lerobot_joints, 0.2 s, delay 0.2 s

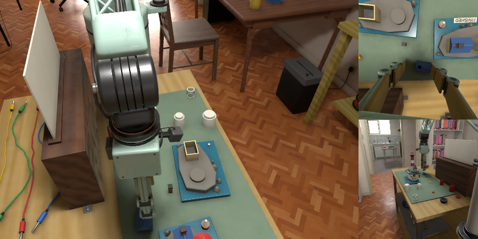R joints 3 51 84 1 46 -83, 923 -40 103, -2 1 -100, 99 -17 -2, 76. Torso joints 154. Camera 1282 -59 696, -69 20 -69, 27 96 0
{"j1.pos": 2.7, "j2.pos": 51.4, "j3.pos": 83.8, "j4.pos": 0.6, "j5.pos": 45.8, "j6.pos": -83.3, "grip.pos": 43, "t1.pos": 154.2}

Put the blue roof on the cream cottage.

{"j1.pos": 3.7, "j2.pos": 53.7, "j3.pos": 82.1, "j4.pos": 0.2, "j5.pos": 44.2, "j6.pos": -83.6, "grip.pos": 43, "t1.pos": 154.3}
